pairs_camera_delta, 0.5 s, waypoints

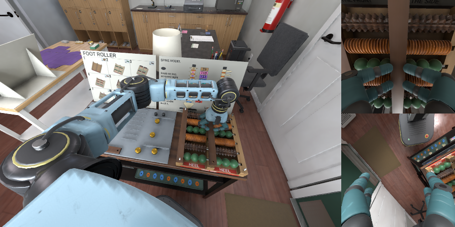R 396 205 200, 0 66 75, -74 -51 44, 112, tips 19 -66 131, 19 66 131, -19 66 131, -19 -66 131. L 189 69 574, 0 66 75, 99 12 -11, 17, tips 19 16 109, 19 -17 110, -19 -17 110, -19 16 110. Base. Head 33 49. Camera 549, 0 -66 -75

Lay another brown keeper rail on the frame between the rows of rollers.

R: position x=+0 y=+0 z=+0 rotation rx=+0.0 ry=+0.1 rz=+0.0 index index_x=+0 index_y=+0 index_z=+0 | L: position x=+0 y=+11 z=+12 grip=-15 thumb thumb_x=+0 thumb_y=-3 thumb_z=-2 index index_x=+0 index_y=+5 index_z=-3 middle middle_x=+0 middle_y=+5 middle_z=-3 ring ring_x=+0 ring_y=-5 ring_z=-3 | base forward=+0 left=+0 turn_left=+0.0
